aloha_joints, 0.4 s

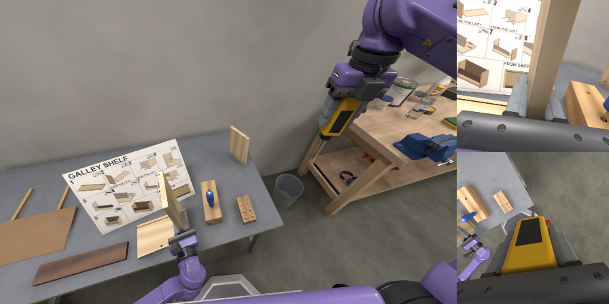R joints 149 56 62 99 -4 -138 -81, 433 -290 520, 1 0 -100, -12 -99 0, 46. L joints 165 147 -55 115 121 -93 -51, 384 169 118, 95 30 0, 30 -95 0, 19. Torso joints 825. Base. Camera 130 -6 760, 67 -5 -74, -8 -100 0
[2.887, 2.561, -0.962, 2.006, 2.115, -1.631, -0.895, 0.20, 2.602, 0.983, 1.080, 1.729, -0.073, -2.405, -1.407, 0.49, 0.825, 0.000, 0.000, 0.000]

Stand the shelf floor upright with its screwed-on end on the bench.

[2.907, 2.558, -0.985, 1.973, 2.125, -1.651, -0.869, 0.01, 2.605, 0.984, 1.079, 1.730, -0.070, -2.407, -1.405, 0.38, 0.826, 0.000, 0.000, 0.000]
